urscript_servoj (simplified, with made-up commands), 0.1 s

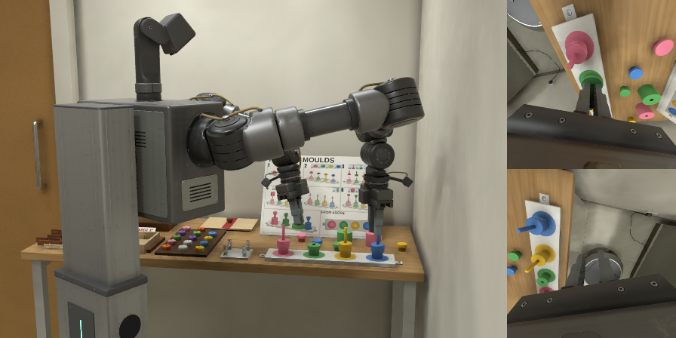R joints 112 49 -123 104 -70 9 -1, 504 -389 142, 1 0 -100, -59 -81 0, 24. L joints 96 -9 -107 72 -60 13 87, 534 -111 116, 1 -25 -97, 100 5 -1, 8. Torso joints 731. Base. Camera -869 -1110 574, 75 63 -17, 64 -77 -1
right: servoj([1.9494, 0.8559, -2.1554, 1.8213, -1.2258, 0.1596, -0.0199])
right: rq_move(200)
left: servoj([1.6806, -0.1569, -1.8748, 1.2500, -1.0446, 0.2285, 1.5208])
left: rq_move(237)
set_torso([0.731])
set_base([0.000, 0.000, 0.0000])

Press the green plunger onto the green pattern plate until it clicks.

right: servoj([1.9488, 0.8546, -2.1552, 1.8207, -1.2257, 0.1600, -0.0192])
left: servoj([1.6523, -0.2797, -1.8927, 1.0771, -1.0414, 0.2544, 1.5081])
left: rq_move(254)
